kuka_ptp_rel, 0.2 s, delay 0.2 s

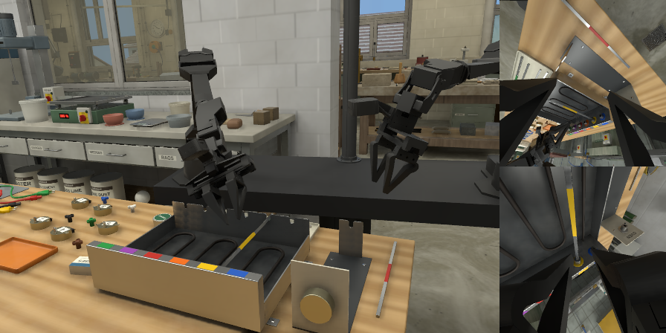R joints 27 23 96 19 14 15, 570 -186 932, 62 41 -67, -9 88 46, 24. L joints 37 32 59 13 71 -39, 488 92 990, 11 -35 -93, 96 28 1, 66. Camera 1230 69 1239, -91 -29 -28, -29 96 -5

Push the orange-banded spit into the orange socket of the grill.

R: PTP_REL {A1 -0.54, A2 -3.55, A3 5.02, A4 9.02, A5 2.04, A6 -15.84}
